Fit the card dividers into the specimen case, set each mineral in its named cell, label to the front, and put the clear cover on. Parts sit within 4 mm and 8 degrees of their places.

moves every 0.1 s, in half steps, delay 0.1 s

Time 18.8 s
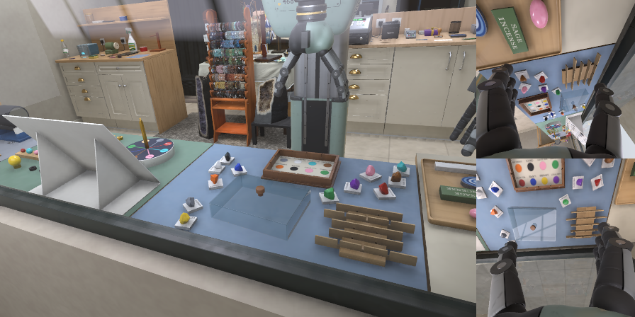C527 R537549424501600501591500459126t500425645i523574647m500574647r477574647e483453471 L616583405462593498449477417126t500576645i523426647m500426647r477426647e687484461

L409552524524488509500e458572446
L408544522524492505500e449564441
L408536522522496499500e442554441
L412530521520498496500e435538436
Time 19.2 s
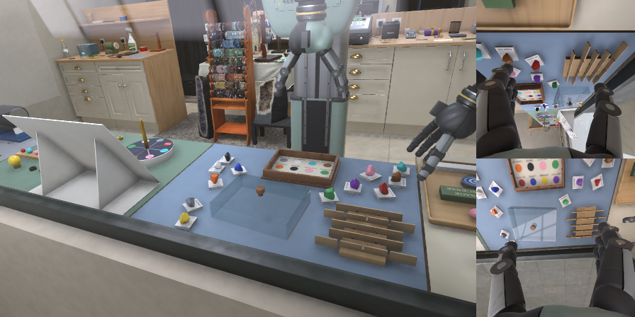C527 R537549424501600501591500459126t500425645i523574647m500574647r477574647e483453471 L596595409457589512457491410126t500576645i523426647m500426647r477426647e679500450

L420524517515500493500e434524438
L425518514512502491500e430514439
L437512509510504488500e426504440
L444508506507504484500e424494443
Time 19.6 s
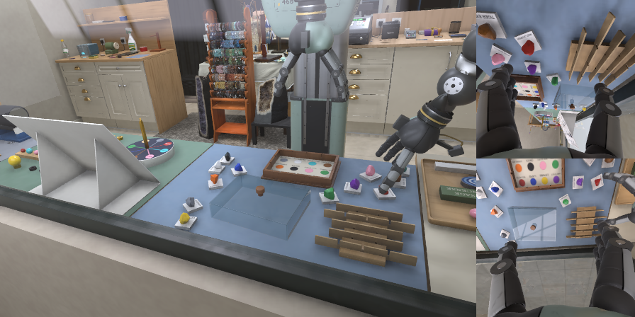C527 R537549424501600501591500459126t500425645i523574647m500574647r477574647e483453471 L579600412462590522456504410126t500576645i523426647m500426647r477426647e665506437

L455504499503504483500e428486450
L464500493500504482500e426480452
L473496487498502480500e430474458
L480492484495502478500e433472465
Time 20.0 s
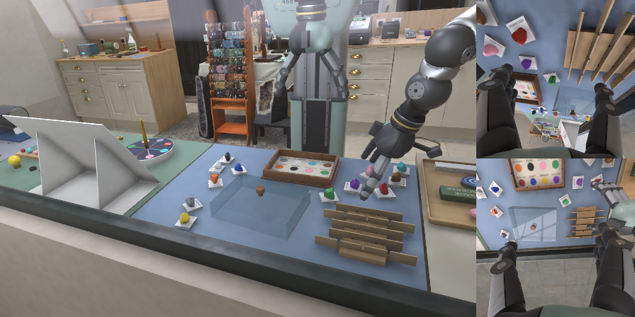C527 R537549424501600501591500459126t500425645i523574647m500574647r477574647e483453471 L570601411475594525454512412126t500576645i523426647m500426647r477426647e649503426

L485490479492502479500e436466469
L491488475492500481500e441464474
L494486473490500482500e446468479
L498484474490500484500e452464484
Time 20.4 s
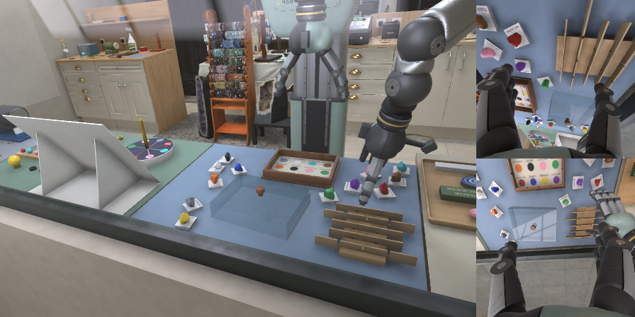C527 R537549424501600501591500459126t500425645i523574647m500574647r477574647e483453471 L568599405489597520456514411126t500576645i523426647m500426647r477426647e636496419

L501484475491498486500e456470485
L501482475491498488500e461472488
L504484481491500488500e467482491
L502484481492500491500e474482491
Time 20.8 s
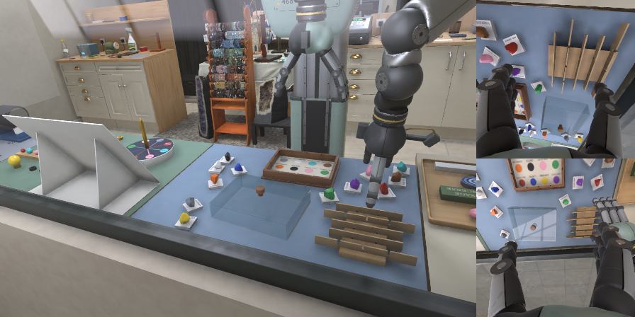C527 R537549424501600501591500459126t500425645i523574647m500574647r477574647e483453471 L569596398500599513458512410126t500576645i523426647m500426647r477426647e628489416

L501490487494498493500e476486495
L500490492
L500496500498500498500
hold
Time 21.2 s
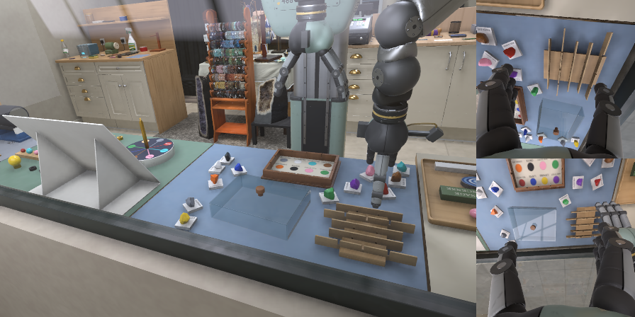C527 R537549424501600501591500459126t500425645i523574647m500574647r477574647e483453471 L569594395504599510459511409126t500576645i523426647m500426647r477426647e624485416

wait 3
L499496504
hold
L499496504
hold
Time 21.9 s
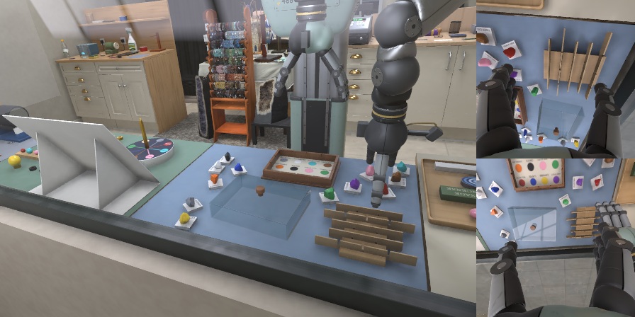C527 R537549424501600501591500459126t500425645i523574647m500574647r477574647e483453471 L569594396504599510459510409126t500576645i523426647m500426647r477426647e624485416

hold
Rt500501500i500499500m500499500r500499500 L499508504t500498500i500502500m500502500r500502500
Rt500505500i500495500m500495500r500495500 L499522504t500495500i500505500m500505500r500505500
R499498504498500500500t500508500i500492500m500492500r500492500 L498540502t500492500i500508500m500508500r500508500
Rt500510500i500490500m500490500r500490500 L498552502500500498500t500490500i500510500m500510500r500510500
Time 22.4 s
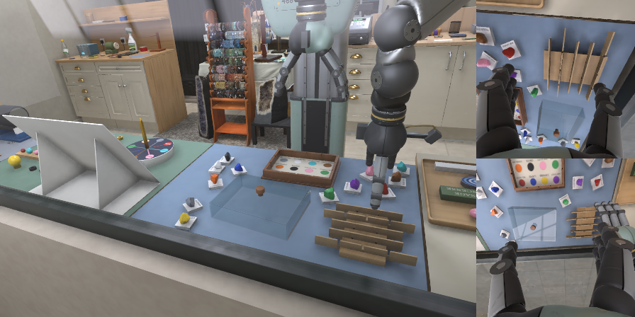C527 R537549424501600501591500459126t500426645i523572647m500572647r477572647e483453471 L569596396504599510459510409126t500573645i523428647m500428647r477428647e624486416

Rt500510500i500490500m500490500r500490500 L501556504t500490500i500510500m500510500r500510500
R498498502t500508500i500490500m500490500r500490500 L498550502t500491500i500510500m500510500r500510500
Rt500507499i500490499m500490499r500490499 L498534502t500493500i500510500m500510500r500510500
Rt500506499i500489499m500489499r500489499 L501518504t500494500i500511500m500511500r500511500
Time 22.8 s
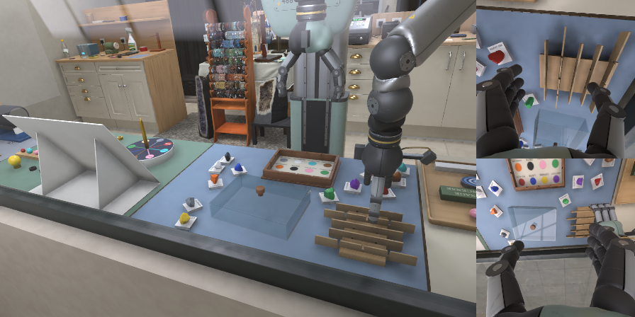C527 R537549424500600500591500459104t500438646i523559647m500559647r477559647e483452471 L569608396505599510459511409104t500562645i523441647m500441647r477441647e620493415

Rt500506500i500489500m500489500r500489500 L501506504t500494500i500511500m500511500r500511500
Rt500507499i500489500m500489500r500489500 Lt500493500i500511500m500511500r500511500
Rt500508499i500489500m500489500r500489500 Lt500492499i500511500m500511500r500511500
Rt500509500i500488500m500488500r500488500 Lt500491499i500512500m500512500r500512500
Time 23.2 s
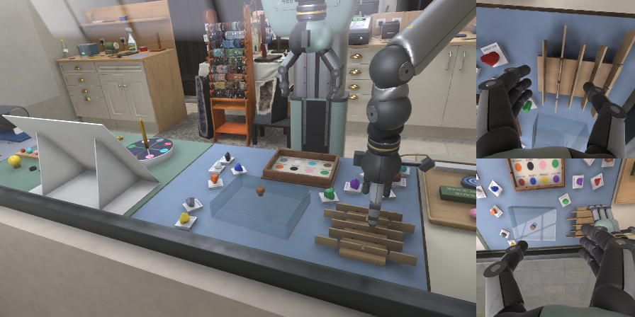C527 R537549424500600500591500459084t500444645i523546647m500546647r477546647e483452471 L569611396505599510459511409084t500556646i523454647m500454647r477454647e619495416

Rt500510500i500488500m500488500r500488500 Lt500491500i500512500m500512500r500512500
Rt500510500i500488500m500488500r500488500 Lt500490500i500512500m500512500r500512500
R499498504t500510500i500488500m500488500r500488500 Lt500490500i500512500m500512500r500512500
R497498507t500510500i500495500m500495500r500495500 Lt500490500i500512500m500512500r500512500
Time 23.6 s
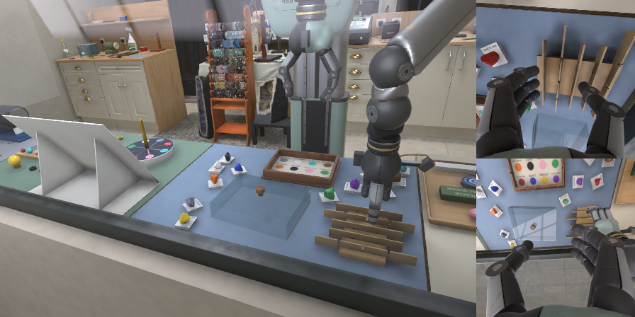C527 R537549424500600500591500459060t500454645i523532647m500532647r477532647e483453471 L569611396505599510459511409061t500546645i523467647m500467647r477467647e619495416

Rt500511500i500495500m500495500r500495500 Lt500490500i500512500m500512500r500512500
Rt500512500i500496500m500496500r500496500 Lt500489500i500511500m500511500r500511500
Rt500512500 Lt500488500i500506500m500506500r500506500
Rt500502500i500499500m500499500r500499500 Lt500487500i500504500m500504500r500504500
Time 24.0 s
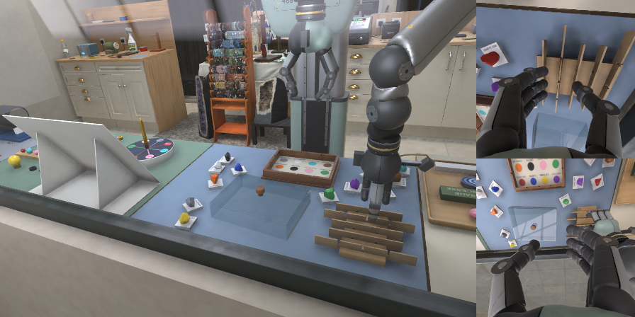C527 R536549424500600500591500459041t500466645i523525647m500525647r477525647e483452471 L569611396505599510459511409036t500535645i523481647m500481647r477481647e619495416

Rt500504499i500497500m500497500r500497500 Lt500487500
Rt500502500i500499500m500499500r500499500
Rt500501500i500501500m500501500r500501500 Lt500497499i500503499m500503499r500503499
Rt500504500i500499500m500499500r500499500 Lt500498500i500501500m500501500r500501500
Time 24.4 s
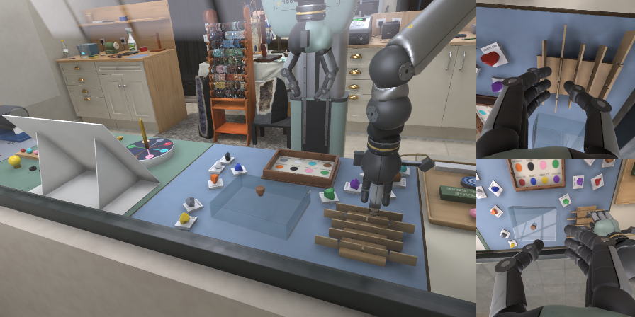C527 R536549424500600500591500459033t500471645i523522646m500522646r477522646e483452471 L569611396505599510459511409019t500522645i523485647m500485647r477485647e619495416

Rt500502500i500501500m500501500r500501500 L498500502t500496500
Rt500501500i500499500m500499500r500499500 L498504502t500496499i500501499m500501499r500501499
Rt500501500i500501500m500501500r500501500 L498512500t500499500i500499500m500499500r500499500
Rt500502500 L498518498t500498500i500499500m500499500r500499500
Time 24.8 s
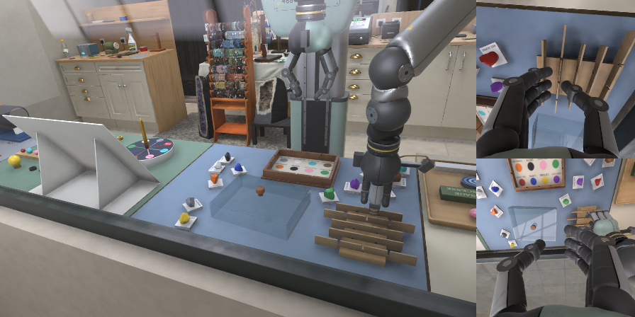C527 R536549424500600500591500459031t500474645i523522646m500522646r477522646e483452471 L569612396505599510459511409013t500518645i523486646m500486646r477486646e619495416

L498522498i500499500m500499500r500499500
L498526500
L500524502
L498520502
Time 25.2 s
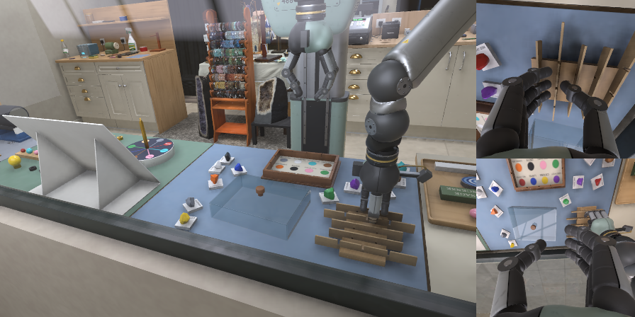C527 R536549424500600500591500459030t500475645i523523647m500523647r477523647e483452471 L569617395505599510459511409013t500517645i523486646m500486646r477486646e617499416

L498514502
L498508502
hold
L501504504
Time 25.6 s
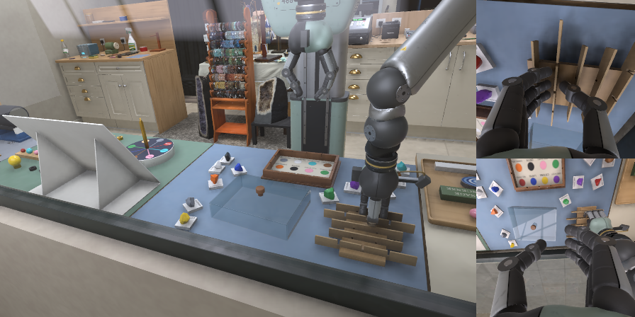C527 R536549425500600500591500459030t500476645i523523647m500523647r477523647e483452471 L568620395505599509459510409011t500515644i523486646m500486646r477486646e616501416

Lt500499500i500502500m500502500r500502500
Lt500497501i500504500m500504500r500504500
Lt500497501i500504500m500504500r500504500
Lt500497501i500504500m500504500r500504500
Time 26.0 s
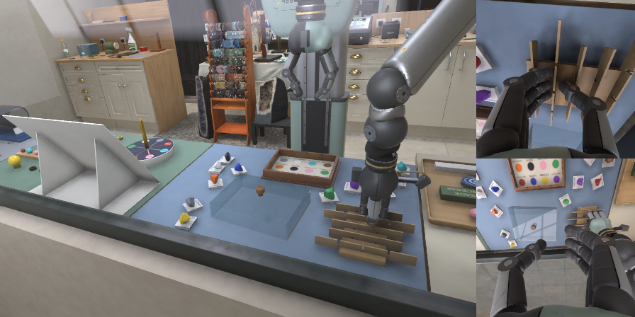C527 R536549424500600500591500459030t500476645i523523647m500523647r477523647e483452471 L568620394505600509459510409008t500513644i523488646m500488646r477488646e616501416

L502504508502500500500t500496500i500505500m500505500r500505500
Lt500496500
Lt500496500i500505500m500505500r500505500
Lt500499500i500501500m500501500r500501500
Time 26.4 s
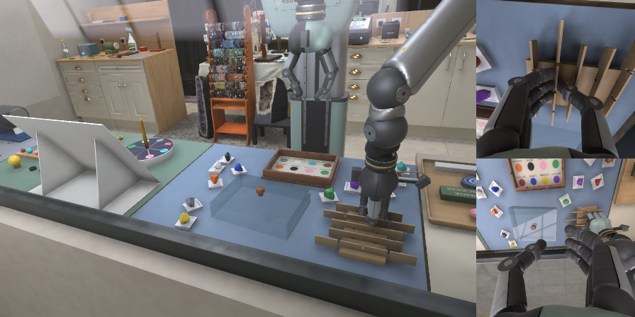C527 R536549424500600500591500459030t500476645i523523647m500523647r477523647e483452471 L568620395504600509459510409001t500510645i523492647m500492647r477492647e616501416

Lt500494497i500503498m500503498r500503498
Lt500488494i500506497m500506497r500506497
L503500505t500486492i500507496m500507496r500507496
L503492505t500486494i500508497m500508497r500508497
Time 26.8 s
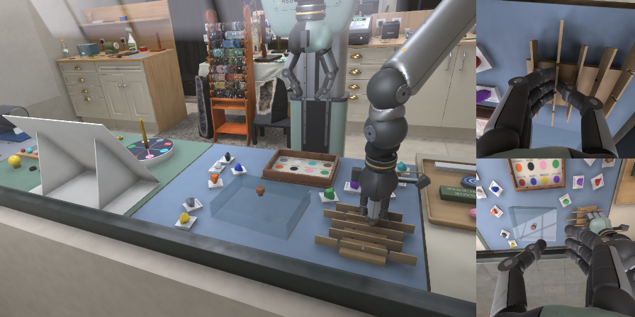C527 R536549424500600500591500459030t500476645i523523647m500523647r477523647e483452471 L568620395505599509459510409000t500509644i523493646m500493646r477493646e616501416

L500482502t500487494
L498466502
L499460504e503474495
L498468502
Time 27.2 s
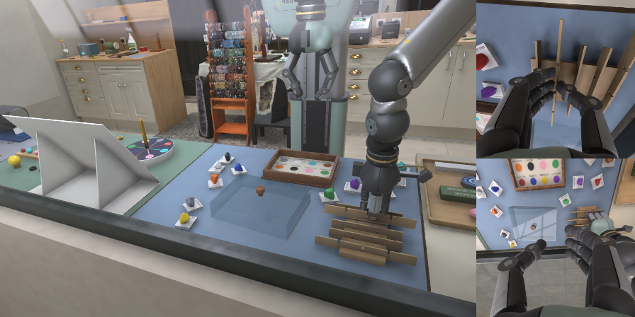C527 R536549424500600500591500459030t500476645i523523647m500523647r477523647e483452471 L569616395505599510459511409000t500508644i523493646m500493646r477493646e617499416

R499498504 L500478502
hold
hold
hold
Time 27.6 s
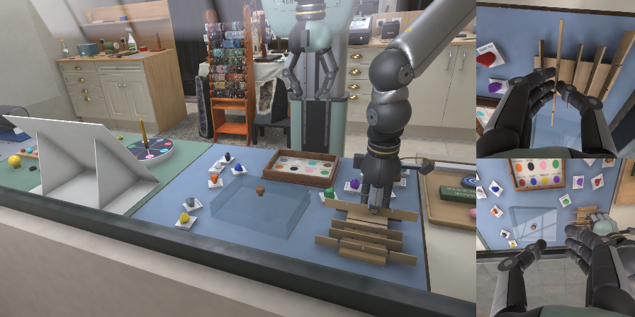C527 R536549424500600500591500459030t500476645i523523647m500523647r477523647e483453471 L569612395505599510459511409000t500508644i523493646m500493646r477493646e618495415

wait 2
L498496502
L498492502
R498498502500500502500 L499486504
L496478511
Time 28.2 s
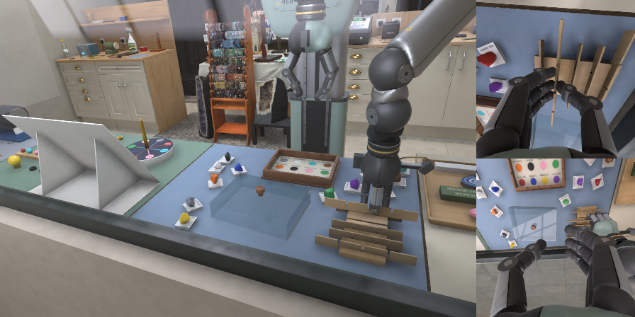C527 R536549424500600500591500459030t500476645i523523647m500523647r477523647e483453471 L569611395505599510459511409000t500508644i523493646m500493646r477493646e618495415

R501498504 L494474520
L488474539
L484480559
L480488578
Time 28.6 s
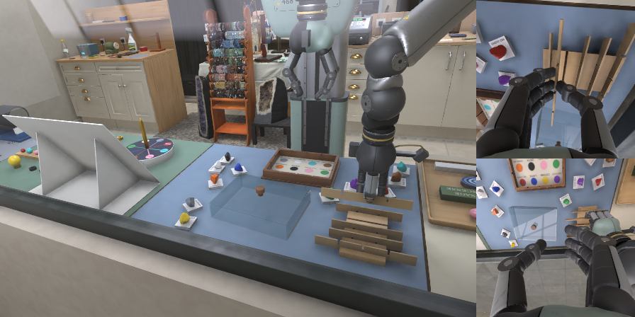C527 R537549424500600500591501459030t500476645i523523647m500523647r477523647e484452471 L567606401505599510459511409000t500508644i523493646m500493646r477493646e620493415

L474494591
L473496594
L480498570
L492498530
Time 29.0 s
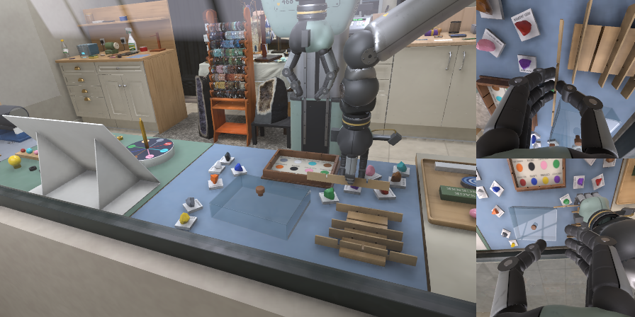C527 R536549424500600500591500459030t500476645i523523647m500523647r477523647e484452471 L562606419505599509459510409000t500508644i523493646m500493646r477493646e620494415

hold
hold
hold
hold
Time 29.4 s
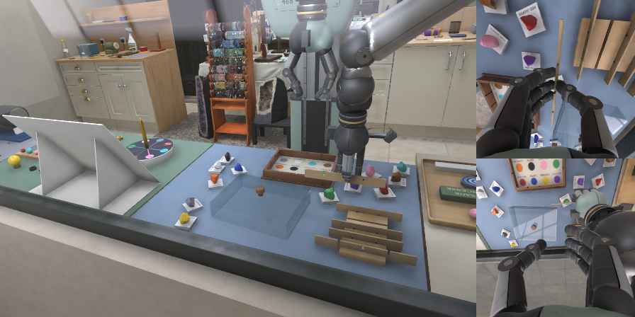C527 R537549424500600500591501459030t500476645i523523647m500523647r477523647e484452471 L561606421505599510459511409000t500508644i523493646m500493646r477493646e620494415

L499498504
R493500508
R485506515
R471514529 Lt500488494i500508496m500508496r500508496
R456524542
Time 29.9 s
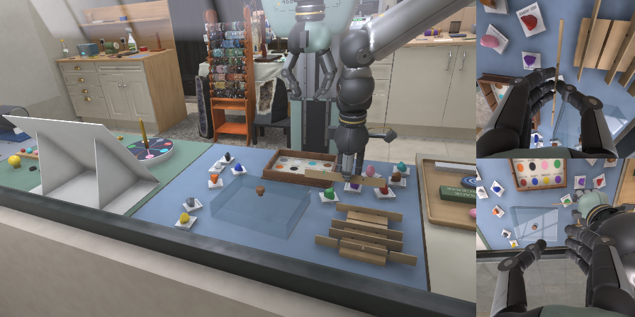C527 R535550426500600500591501459030t500476645i523523647m500523647r477523647e482453471 L561606421505599510459511409000t500508644i523493646m500493646r477493646e620494415

R442534555 L496498509
R430540566 L494498520e494498499
R425542571 L489498537e487500499
R424544575e420516537 L484498559e481506498
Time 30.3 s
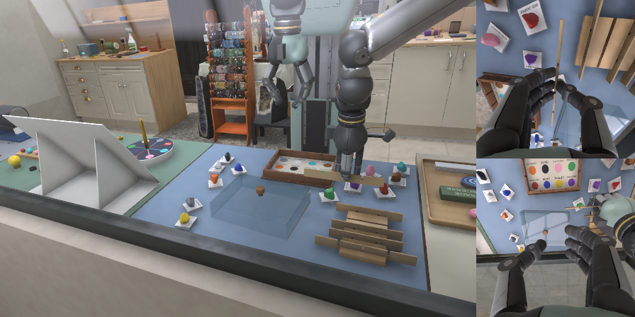C527 R523557436500600500591500459030t500476645i523523647m500523647r477523647e468456475 L561606423505599510459511409000t500508644i523493646m500493646r477493646e619494415

R424544574e425518541 L480498578500500500500e473512500
R425542571e426518544 L474498591
R426544573e426524548 L472498600
R424544574e428524554 L472498600
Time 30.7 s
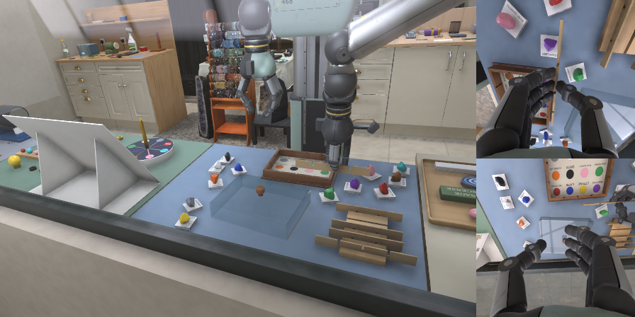C527 R507567452500600500591500459030t500476645i523523647m500523647r477523647e451459484 L556606438504599509459510409000t500508644i523493646m500493646r477493646e614496415

R423544572500500500500e434526557 L472498600
R427544571 L473498602
R432542566 L475502593
R441540560e441550568 L480508580
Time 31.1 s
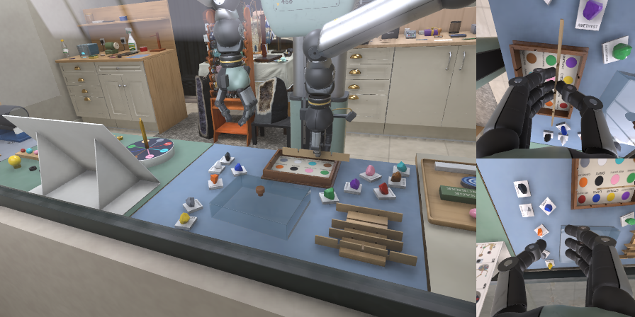C527 R490577467500600499591499459030t500476645i523523647m500523647r477523647e436465497 L550606460504599509459510409000t500508644i523493646m500493646r477493646e601502417

R451536549e452550561 L485516563502498500500
R463530539e467540548 L490522541
R477522525e480532533 L498522521
R487514515e487528523 L502518508
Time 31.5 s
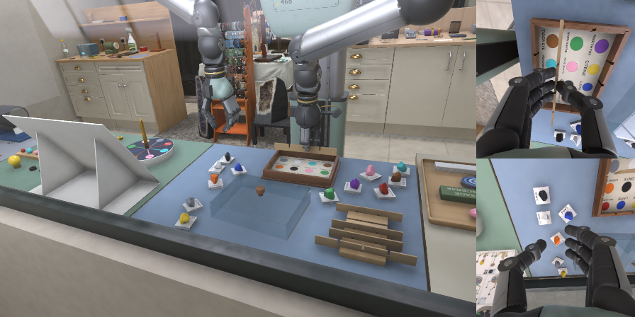C527 R479585478500600499591499459030t500476645i523523647m500523647r477523647e425475511 L546609474505599510460511409000t500508644i523493646m500493646r477493646e590508420

R493506508e493520514 L502510502
Re497506505 L502504500
hold
hold
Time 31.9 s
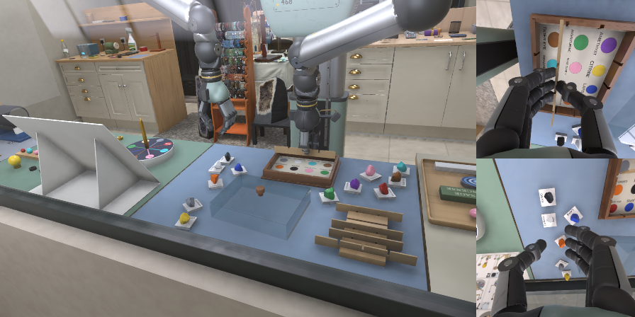C527 R476587480500600499591500459030t500476645i523523647m500523647r477523647e423479515 L545612474505599510460511409000t500508644i523493646m500493646r477493646e589510421

hold
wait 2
R506498499 L504498499
L506498499
hold
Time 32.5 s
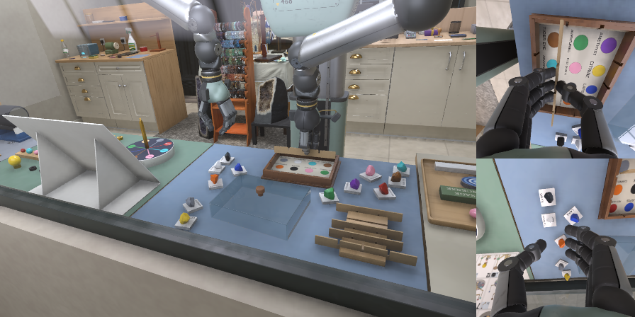C527 R476587479500600499591500459030t500476645i523523647m500523647r477523647e423479514 L546612474504599510460511409000t500508644i523493646m500493646r477493646e590510421

R504498501
hold
hold
L500502500500502502500
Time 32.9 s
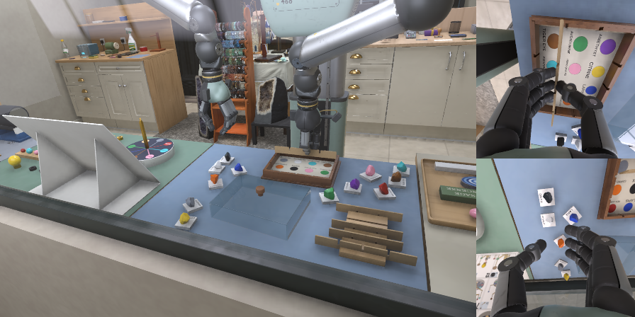C527 R477587479500600499591500459030t500476645i523523647m500523647r477523647e423479514 L546612474504599510460511409000t500508644i523493646m500493646r477493646e590510421

L499504496501502504500t500489495
L499506494503502505500
L497508495504502507500
L500508498503502505500
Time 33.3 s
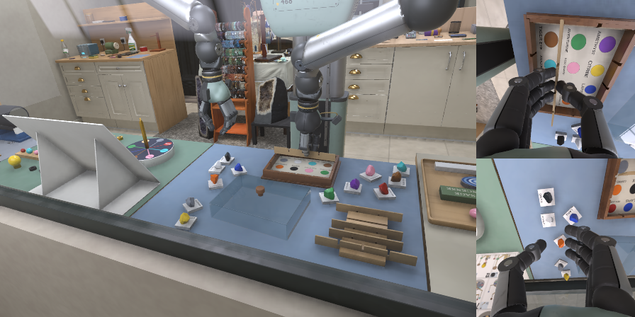C527 R477587479500600499591500459030t500476645i523523647m500523647r477523647e423479514 L545613473502599511458511410000t500509644i523493646m500493646r477493646e592510420

L502506502503500503500
hold
L503500503
L503500505500498502500
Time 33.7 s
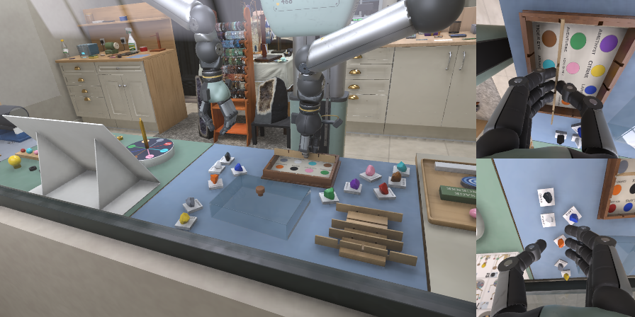C527 R477587479500600499591500459030t500476645i523523647m500523647r477523647e423479514 L545614473500599513458511410000t500509644i523493646m500493646r477493646e595511420

L504500507
L505500505500498500500
L505502503498500498500
L502504500497502497500
